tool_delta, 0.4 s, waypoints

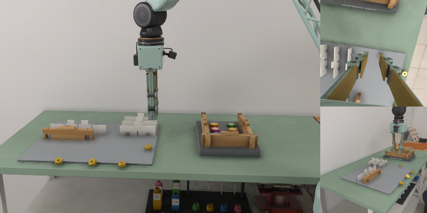R -25 387 1222, 2 100 0, -6 0 -100, 36. Base. Camera 530, 0 29 96, 100 0 0

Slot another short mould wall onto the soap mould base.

R347480498501497501500 B500500500
